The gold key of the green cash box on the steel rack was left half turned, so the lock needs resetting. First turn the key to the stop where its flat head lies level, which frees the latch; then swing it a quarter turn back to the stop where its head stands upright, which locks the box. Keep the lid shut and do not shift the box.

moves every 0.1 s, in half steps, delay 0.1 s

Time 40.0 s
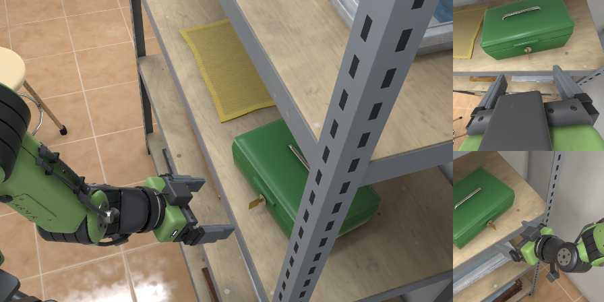C551 R507688369571557541549503413094e449596329

R487490493
hold
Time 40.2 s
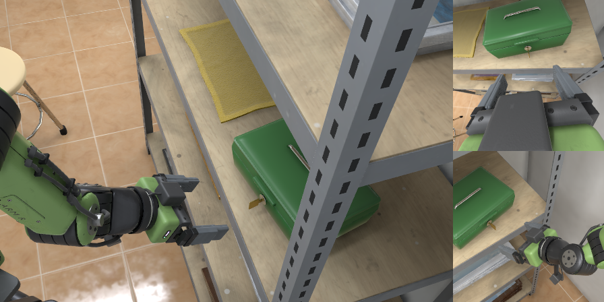C551 R505686368571557542549503413094e447594328

R497498500
hold
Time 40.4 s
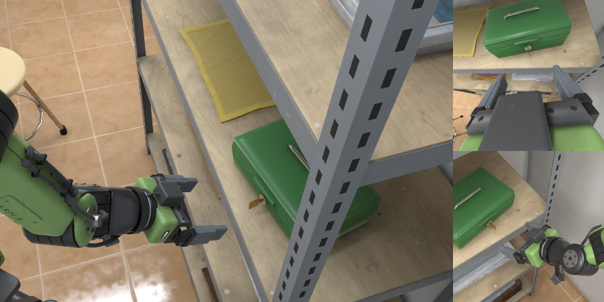C551 R505686368571557542549503413094e447593328

hold
hold
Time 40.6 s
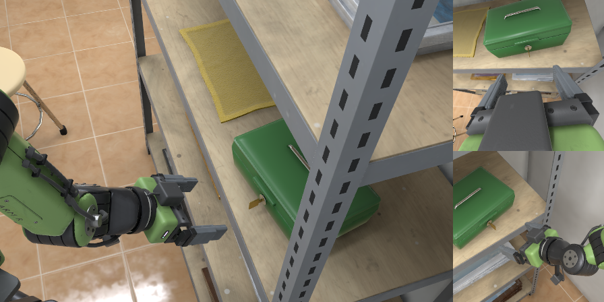C551 R505686368570557542549503413094e447593328

hold
hold
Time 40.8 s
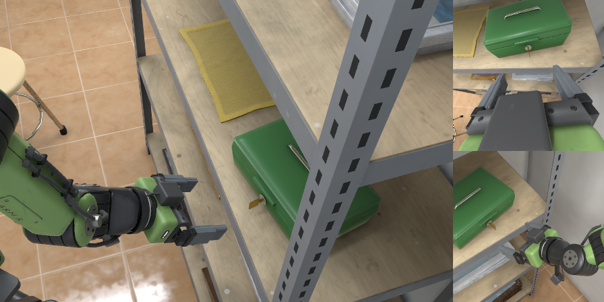C551 R505686368570557542549503413094e447593328

hold
hold
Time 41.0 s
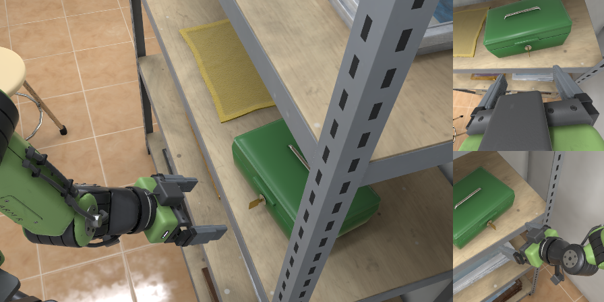C551 R505686368570557542549503413094e447593328

done
